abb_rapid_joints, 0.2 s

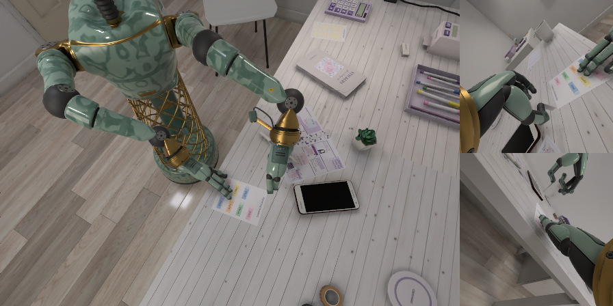R joints 106 -10 51 75 51 31 -99, 483 111 726, 29 3 -96, 73 64 24, 18, tips 47 87 62, 26 114 88, 8 122 92. L joints 116 1 -49 59 -85 63 90, 552 270 817, 16 -7 -98, -88 45 -18, 15, tips 14 -20 91, 14 -59 91, 5 -37 62. Torso joints 496. Camera 696 148 1346, -43 8 -90, 29 96 -5
T_ROB_R: MoveAbsJ [105.9,-9.6,50.6,75.2,50.6,30.8,-98.9], vmax, fine, tool0;
T_ROB_R: g_MoveTo 18.1;
T_ROB_R: Set_thumb [46.7,87.3,62.4];
T_ROB_R: Set_index [26.1,113.9,87.8];
T_ROB_R: Set_middle [7.7,122.1,92.1];
T_ROB_L: MoveAbsJ [115.6,1.1,-48.6,58.6,-85.4,63.4,90.4], vmax, fine, tool0;
T_ROB_L: g_MoveTo 14.9;
T_ROB_L: Set_thumb [14.0,-20.3,90.6];
T_ROB_L: Set_index [14.0,-58.8,91.4];
T_ROB_L: Set_middle [5.0,-36.8,62.0];
Set_torso [495.8];

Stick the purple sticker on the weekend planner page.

T_ROB_R: MoveAbsJ [104.3,-13.4,46.3,64.4,66.5,26.9,-111.5], vmax, fine, tool0;
T_ROB_R: g_MoveTo 4.4;
T_ROB_R: Set_thumb [46.6,87.4,62.4];
T_ROB_R: Set_index [24.1,103.9,95.8];
T_ROB_R: Set_middle [7.7,120.1,95.1];
T_ROB_L: MoveAbsJ [115.3,3.1,-49.9,57.5,-85.0,61.4,93.1], vmax, fine, tool0;
T_ROB_L: g_MoveTo 14.8;
T_ROB_L: Set_thumb [13.9,-20.3,89.8];
T_ROB_L: Set_index [13.8,-59.4,91.2];
